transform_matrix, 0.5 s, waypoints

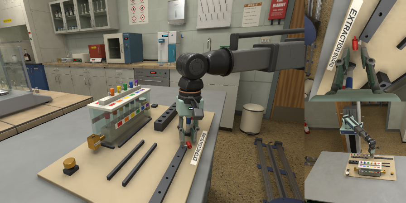R 575 423 908, 0 0 -100, 86 50 0, 26. Base. Camera 457 888 1193, 44 -84 -32, -89 -45 -3
matrix: -0.504 0.864 0.001 0.575 0.864 0.504 0.000 0.423 0.000 0.001 -1.000 0.908; gripper: 0.026
base: 0.000 0.000 0.000

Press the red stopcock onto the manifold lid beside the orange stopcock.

matrix: -0.504 0.864 0.003 0.575 0.864 0.504 0.001 0.423 -0.001 0.003 -1.000 0.898; gripper: 0.000
